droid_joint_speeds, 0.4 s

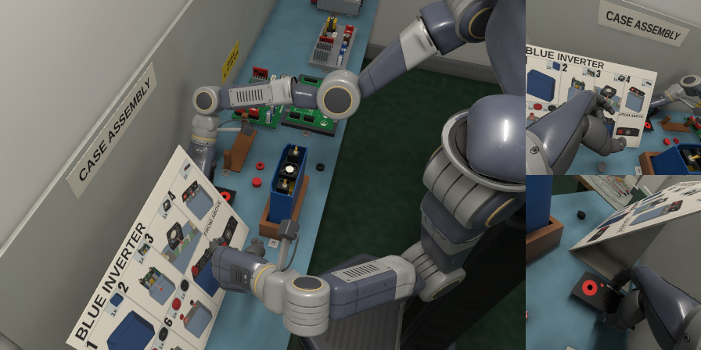R joints -20 52 30 23 14 -72 -94, 568 25 33, 0 0 -100, 0 100 0, 53, tips 15 14 124, 24 82 125, 6 81 126, -10 41 59, -22 41 54. L joints 45 -5 -2 115 55 -87 0, 406 234 211, 20 -74 -65, -96 -27 0, 32, tips 15 -14 124, 15 -79 126, 6 -44 74, -10 -40 66, -22 -39 60. Torso joints 648. Base. Camera 253 622 950, 16 -59 -79, -96 -29 2

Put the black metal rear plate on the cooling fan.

[0.00, 0.00, 0.00, 0.02, 0.00, -0.01, 0.01, 0.60, 0.000, 0.000, 0.000, 0.000, 0.000, 0.000, 0.000, 0.000, 0.000, 0.000, 0.000, 0.000, 0.000, 0.000, 0.000, 0.00, 0.00, 0.00, 0.00, 0.00, 0.00, 0.00, 0.66, 0.000, 0.000, 0.000, 0.000, 0.000, 0.000, 0.000, 0.000, 0.000, 0.000, 0.000, 0.000, 0.000, 0.000, 0.000, 0.000, 0.000, 0.000, 0.000]
